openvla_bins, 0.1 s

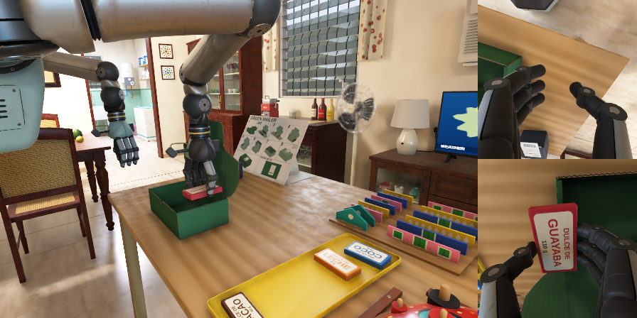R -101 82 788, 4 97 24, -59 -17 79, 49, tips 0 -35 144, 23 32 146, 0 32 146, -23 32 146. L -415 7 1007, 11 97 19, -74 -5 67, 34, tips 0 26 145, 23 -25 147, 0 -25 147, -23 -25 147. Base. Camera 411, -4 -97 -25

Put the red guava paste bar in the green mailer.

117 124 143 128 128 128 70 128 128 128 128 128 128 128 128 128 128 128 128 128 128 128 128 128 128 67 128 128 128 128 128 128 128 128 128 128 128 128 128 128 128
